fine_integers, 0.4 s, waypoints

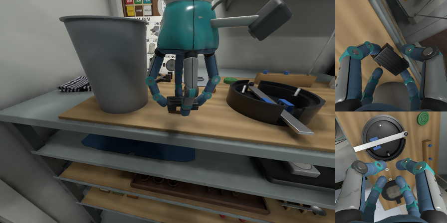R 428 -266 283, 21 1 -98, 33 -94 7, 26, tips 0 -20 123, 20 0 124, 0 20 123, -20 0 123. L 357 -25 73, 0 0 -100, -100 -7 0, 47, tips 0 31 123, 31 0 123, 0 -30 123, -31 0 123. Base. Head 0 32. Camera 167 0 165, 85 0 -52, 0 -100 0
42817,-26567,28311,30474,5367,3251,2576,0,-1960,12303,1964,0,12359,0,1956,12334,-1952,0,12305,35665,-2479,7280,-22974,21403,-73,4705,0,3070,12340,3073,0,12330,0,-2976,12306,-3053,0,12266,0,0,0,2,5503

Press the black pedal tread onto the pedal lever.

42880,-26449,28311,30465,5495,3264,2565,0,-1967,12301,1975,0,12355,0,1967,12330,-1964,0,12302,35641,-2396,7276,-22971,21387,-79,4749,0,3099,12319,2183,0,12117,0,-3036,12350,-2264,0,12027,-2518,-1074,1860,4,5502
